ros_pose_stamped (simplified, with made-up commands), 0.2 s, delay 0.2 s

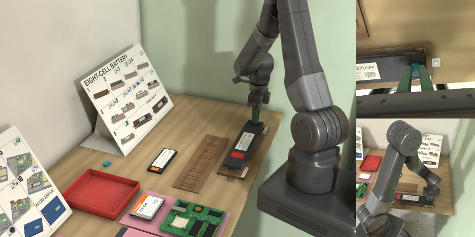R 383 -230 55, 0 0 -100, 28 -96 0, 15. Base. Camera -291 1043 842, 56 -67 -49, -77 -64 -1
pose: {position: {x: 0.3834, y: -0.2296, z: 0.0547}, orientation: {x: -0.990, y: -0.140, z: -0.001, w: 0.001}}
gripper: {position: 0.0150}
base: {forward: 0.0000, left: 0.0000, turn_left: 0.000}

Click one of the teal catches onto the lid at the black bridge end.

pose: {position: {x: 0.3829, y: -0.2298, z: 0.0525}, orientation: {x: -0.990, y: -0.140, z: 0.000, w: 0.001}}
gripper: {position: 0.0290}
